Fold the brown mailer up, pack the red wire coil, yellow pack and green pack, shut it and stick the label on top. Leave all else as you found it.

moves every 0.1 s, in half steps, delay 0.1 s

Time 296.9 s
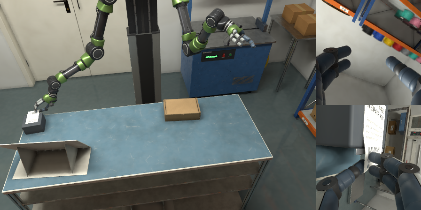C544 R289792548425547454460412475000t500492646i512509647m488507648e390718615 L601648504525503403587542524053t500535645i512466646m488465647e551708601

Rt500510494i500487494m500490495
Rt500510495i500486494
R504498504
R504480507
R503458509m500492497
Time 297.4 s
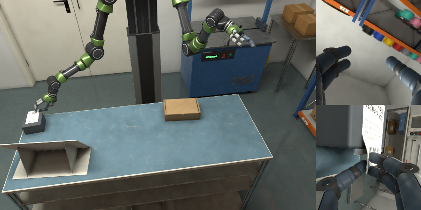C544 R288791548425547454460412476000t500493644i512508647m488505646e390718615 L601648504525503403587542524053t500535645i512466646m488465647e551708601

R504440507
R504430502
R504430490t500508497i500494498m500493497
R505432482t500506498i500498499m500494497
R506436475t500505498
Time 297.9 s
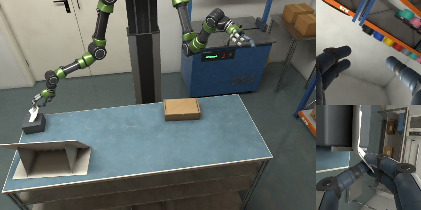C544 R289780548425547454460412475000t500494644i512502645m488504646e393720617 L601648504525503403587542524053t500535645i512466646m488465647e551708601

R506440472
R505456479t500506498i500496499
Ri500495498
R501490499
hold
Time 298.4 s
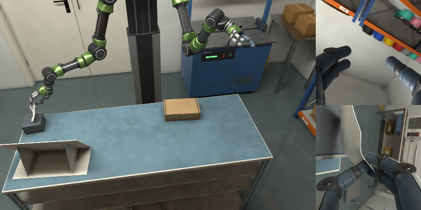C544 R290771544425547454460412475000t500494644i512503646m488504646e394720616 L601648504525503403587542524053t500535645i512466646m488465647e551708601

Rm500494498
hold
R501490501 L498510507503504500500
R501476501 L495532515509508497500
R520462500499498501500t500506497i500494498 L492552524513514496500
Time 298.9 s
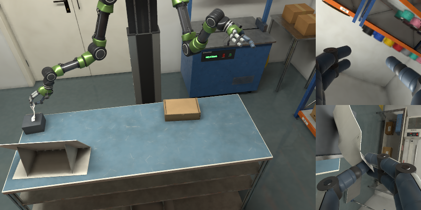C544 R290770543425547454460412475000t500495644i512503646m488503646e394720616 L601649504524503403588542524053t500535645i512466646m488465647e551708601

R554454498497492506500 L489564529516518493500
R595458495496486510500 L488566531516520493500
R625472491494482514500t500507497m500494497 L488568531517520492500
R640486490494478517500t500508496i500493497m500493497 L489568529517518492500
R647498489494478517500t500510495i500492496m500492496 L488570528519518493500
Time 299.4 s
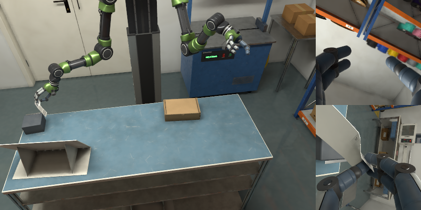C544 R304763542426542447466409474000t500494644i512503646m488503646e403723622 L598662509513513402592535517053t500535645i512466646m488465647e550714610

R647502489494476517500m500491496 L487568527517518495500
R647502489493476518500 L485568528517520495500
R647502489493476518500 L485566528516520493500
R647502489493476518500 L485566528517520492500
R647502489494476517500 L487568529517520492500
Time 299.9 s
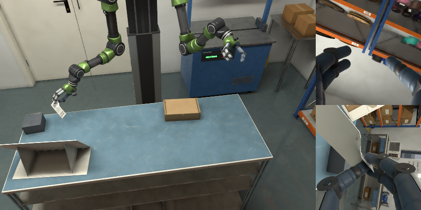C544 R334763539431531434482405474000t500495644i512503646m488503646e421726637 L595676515501525403595529508053t500535645i512466646m488465647e548718619

R647502489494476517500 L485568528519520493500
R647502489494476517500 L485568528517518495500
R646502490491476517500 L484568527517518495500
R644502495491474517500 L484566527516518493500
R646502499491474517500i500492496 L482566528517520492500
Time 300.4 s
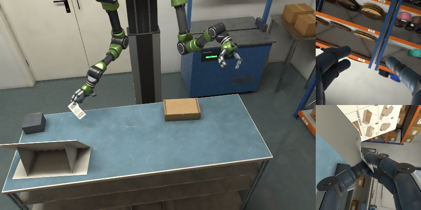C544 R365763536440520423498403476000t500495644i512503646m488503646e428724653 L592690520490537408597524499053t500535645i512466646m488465647e545721627

R646504507491472517500 L485566528517520492500
R645502513491470517500 L485568528519520493500
R644502520490468515500 L484568527517520495500
R644502523490468515500 L484568527519518493500
R644502529490466515500 L484566527517518492500
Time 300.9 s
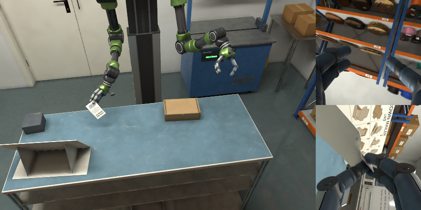C544 R395763537454509412513402483000t500495644i512503646m488503646e420721666 L589705525479548415597520488053t500535645i512466646m488465647e543723633

R642502530490466515500 L484566527517518492500
R641502531490466515500 L484566527516520493500
R641502531490466515500 L484566527517520495500
R642502530490466515500 L484568527519520493500
R644502531490466515500 L484568527519518493500
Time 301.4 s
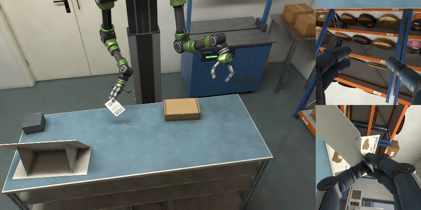C544 R425764542475499403527404494000t500495644i512503646m488503646e405719667 L585719530471559425596517477053t500535645i512466646m488465647e540724637

R644502531490468515500 L484568527517518492500
R644502531490468515500 L484568527516518493500
R642502530490468515500 L484568527516520493500
R642502530490466515500 L484568527519520493500
R642500530490466515500 L484566527519520493500
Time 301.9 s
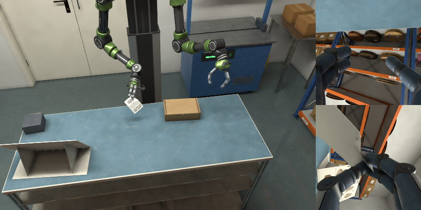C544 R454764548498490400536407508000t500495644i512503646m488503646e397721654 L582733536465569437593516467053t500535645i512466646m488465647e538725641

R642500530491466517500 L484566527519518493500
R642500530491468517500 L484566527517518492500
R642502530491468517500t500508497i500493497m500493497 L484568527517518492500
R642500530490468515500t500509495i500492496m500492496 L484568527516518493500
R642500530490466515500t500510495 L484568527517520495500
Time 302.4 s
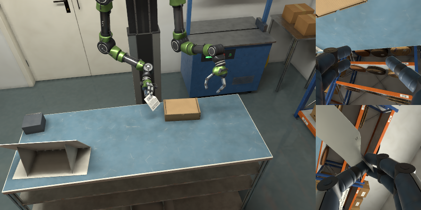C544 R484764554522485404543413523000t500495644i512503646m488503646e405724643 L579748541462578451589516457053t500535645i512466646m488465647e536725643

R644500529490466515500m500491496 L484568527517520495500
R644500529490466515500 L482568525519520493500
R644500529491466517500 L482568525517518492500
R642500530491466517500 L482568525517518492500
R641500528491468517500 L481568526517518492500
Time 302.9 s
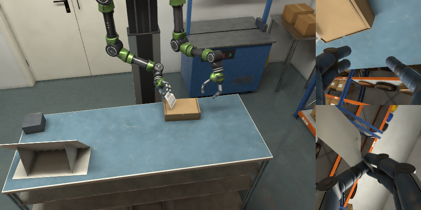C544 R514765559545482412545420540000t500495644i512503646m488503646e419726636 L576762546460585466583518447053t500535645i512466646m488465647e535725644

R641500528490468515500 L482566525517520492500
R617500524491472514500 L485554522514516495500
R573498516 L491534514
R531498509 L494514508504504499500
Rt500508497i500493497m500493497
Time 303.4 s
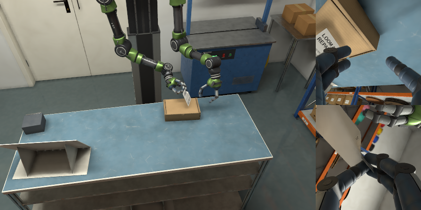C544 R538765564562482423544427552000t500495644i512503646m488503646e435725633 L574774550460589479578521440053t500535645i512466646m488465647e534725644

Rt500506497i500494497m500494497 L496498501
hold
hold
hold
R497500500
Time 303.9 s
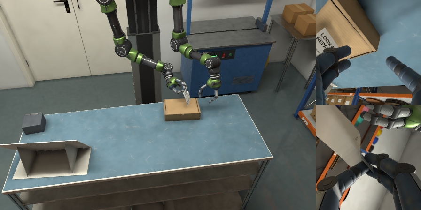C544 R539765564562483424544427552000t500494644i512503646m488503646e436724633 L573774550460589480577521440053t500535645i512466646m488465647e534725644

L497498500
hold
R496500501
hold
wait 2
R497500494500486500500 L492502500
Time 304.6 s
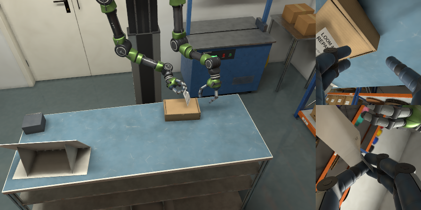C544 R538765564562483424544427552000t500494644i512503646m488502646e435724633 L573774550460589480577521440053t500535645i512466646m488465647e534725644

R497504486500472500500 L486504500
R493506479500460500500 L479508498
R495506477499456499500t500507497 L476508498
R493508479500456500500t500509497i500493497m500493497 L476508498
R495508480500458500500t500507497i500494497m500494497 L476508498
